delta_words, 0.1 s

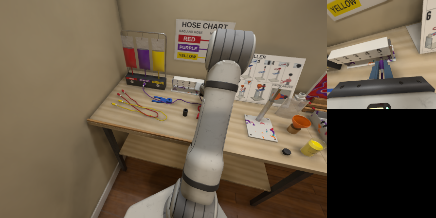R 240 563 751, 6 63 78, 95 20 -24, 12. Base. Camera 649, 0 70 71, 100 0 0

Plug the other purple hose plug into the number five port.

R right 3 away 8 tipaway 0 close 12 B500500500
